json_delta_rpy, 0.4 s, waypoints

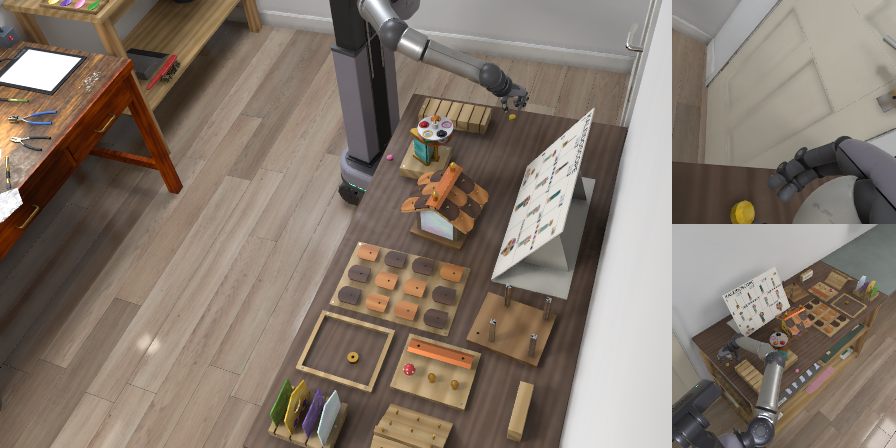R 589 -200 47, 0 0 -100, 54 84 0, 28, tips 13 19 105, 20 59 105, 6 60 106, -8 34 55. Base. Camera 1224 -1727 1527, -45 46 -77, 81 57 -13

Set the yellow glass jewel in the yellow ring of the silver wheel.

{"arm": {"position": {"x": -0.5, "y": 1.0, "z": -34.1}, "rotation": {"roll": 0.0, "pitch": -0.3, "yaw": 0.1}, "grip": 0.35, "thumb": {"thumb_x": 0.5, "thumb_y": -0.1, "thumb_z": 0.0}, "middle": {"middle_x": 0.0, "middle_y": 0.1, "middle_z": 0.0}, "ring": {"ring_x": 0.0, "ring_y": -0.1, "ring_z": -0.7}}, "base": {"forward": -0.1, "left": -0.2, "turn_left": 0.0}}
